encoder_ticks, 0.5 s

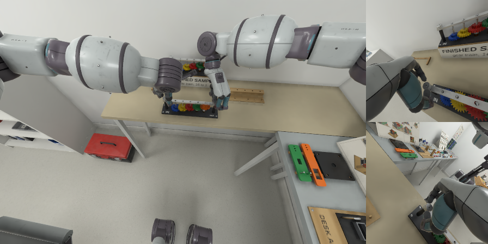R joints 118 24 -107 88 114 -102 -144, 647 -79 76, -1 2 -100, -90 -43 0, 15, tips 24 33 133, 26 83 135, 9 54 93. L joints 113 45 -103 124 48 -100 128, 633 168 79, 1 -3 -100, -69 -72 1, 15, tips 24 -33 133, 26 -83 135, 9 -55 93. Torso joints 436. Base. Camera 205 11 576, 53 8 -84, 15 -99 0
3387,2323,826,3047,3346,891,412,15,24,33,133,26,83,135,9,54,93,3331,2559,871,3463,2597,912,3509,15,24,-33,133,26,-83,135,9,-55,93,436,0,0,2048

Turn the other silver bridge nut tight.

3398,2308,807,3056,3317,876,365,15,24,33,133,26,83,135,9,54,93,3325,2532,879,3442,2633,859,3569,15,24,-33,133,25,-83,135,9,-55,93,437,0,0,2048
